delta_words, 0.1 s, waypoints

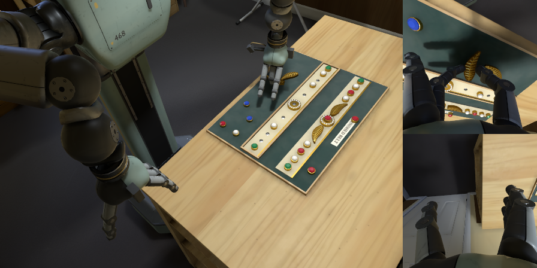R -209 559 271, 0 100 0, 69 0 72, 126, tips 0 -75 145, 23 74 147, 0 74 147, -23 74 147. L 146 761 816, 0 100 0, 43 0 90, 18, tips 0 20 145, 23 -95 135, 0 -16 146, -23 -97 134. Base. Camera 822, -12 78 61, 99 15 0

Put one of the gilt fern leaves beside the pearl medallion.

R right 0 tipaway 0 L right 8 up 2 near 5 cw 10 close 14t500498499i500496496m500503499r500498498 B500500500
